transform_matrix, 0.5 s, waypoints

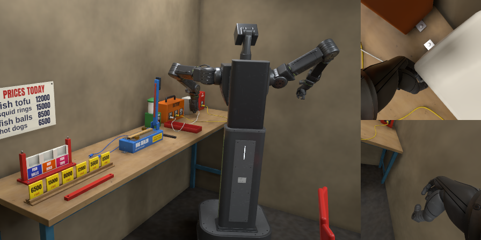R 319 -447 211, 0 0 -100, 98 18 0, 17, tips 14 19 90, 14 60 91, 5 37 62, -8 34 55, -18 33 50. L 608 250 42, 71 -34 -62, 54 -29 79, 7, tips 13 -28 104, 20 -48 105, 6 -48 105, -8 -36 47, -18 -35 43. Base. Camera -1897 365 627, 97 0 -26, 1 -100 4
right matrix: -0.176 0.984 0.002 0.319 0.984 0.176 -0.002 -0.447 -0.002 0.001 -1.000 0.211; gripper: 0.017; thumb: 0.014 0.019 0.090; index: 0.014 0.060 0.091; middle: 0.005 0.037 0.062; ring: -0.008 0.034 0.055; little: -0.018 0.033 0.050
left matrix: 0.451 0.541 0.709 0.608 0.892 -0.294 -0.343 0.250 0.023 0.788 -0.616 0.042; gripper: 0.007; thumb: 0.013 -0.028 0.104; index: 0.020 -0.048 0.105; middle: 0.006 -0.048 0.105; ring: -0.008 -0.036 0.047; little: -0.018 -0.035 0.043
base: 0.000 0.000 0.000

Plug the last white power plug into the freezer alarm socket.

right matrix: -0.176 0.984 0.001 0.319 0.984 0.176 -0.002 -0.447 -0.002 0.001 -1.000 0.211; thumb: 0.014 0.018 0.090; index: 0.015 0.060 0.091; ring: -0.008 0.034 0.056; little: -0.018 0.033 0.049
left matrix: 0.454 0.533 0.714 0.612 0.890 -0.303 -0.339 0.257 0.036 0.790 -0.612 0.043; gripper: 0.000; thumb: 0.016 -0.051 0.095; index: 0.018 -0.037 0.101; middle: 0.004 -0.036 0.099; ring: -0.009 -0.036 0.047; little: -0.018 -0.035 0.042
